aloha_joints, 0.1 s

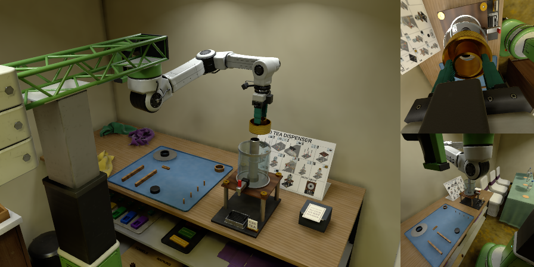R joints 9 104 87 90 -104 -93 -10, 592 -413 485, 0 1 -100, -100 0 0, 53. Torso joints 615. Base. Camera -750 -923 1073, 77 47 -42, 52 -86 -2
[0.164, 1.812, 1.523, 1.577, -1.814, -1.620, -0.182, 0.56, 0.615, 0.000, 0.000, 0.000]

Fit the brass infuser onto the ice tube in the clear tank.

[0.168, 1.804, 1.536, 1.581, -1.806, -1.604, -0.186, 0.46, 0.615, 0.000, 0.000, 0.000]
